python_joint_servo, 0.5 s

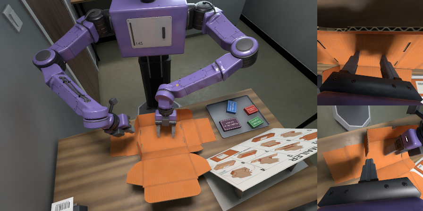R joints 83 40 89 87 -43 -92 62, 513 -106 940, -20 39 -90, -10 91 41, 0. L joints 90 27 67 107 -103 -75 108, 503 45 859, 43 -4 -90, 9 100 0, 60. Torso joints 772. Base. Camera 839 37 1579, -57 -2 -82, 3 100 -5
right.servo_j([1.455, 0.702, 1.557, 1.521, -0.747, -1.598, 1.081])
right.gripper.move(0.000)
left.servo_j([1.573, 0.470, 1.166, 1.862, -1.797, -1.318, 1.890])
left.gripper.move(0.060)
torso.move(0.772)
base.move(0.000, 0.000, 0.000)

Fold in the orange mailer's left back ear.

right.servo_j([1.477, 0.683, 1.533, 1.498, -0.644, -1.680, 1.101])
left.servo_j([1.564, 0.465, 1.163, 1.846, -1.797, -1.306, 1.874])
torso.move(0.767)
